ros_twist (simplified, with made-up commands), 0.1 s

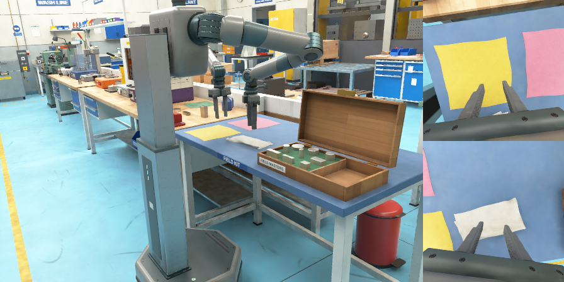R 369 -114 97, 2 2 -100, -34 -94 -2, 56. L 377 184 97, 3 0 -100, 100 0 3, 49. Base. Camera -724 -1501 566, 50 82 -30, 85 -53 -5

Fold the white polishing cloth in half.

right_twist: {linear: {x: 0.034, y: 0.031, z: 0.003}, angular: {x: 0.00, y: 0.05, z: 0.54}}
right_gripper: {position: 0.056}
left_twist: {linear: {x: 0.045, y: 0.092, z: 0.001}, angular: {x: -0.01, y: 0.05, z: 0.00}}
left_gripper: {position: 0.053}
cmd_vel: {linear: {x: 0.000, y: 0.000}, angular: {z: 0.00}}
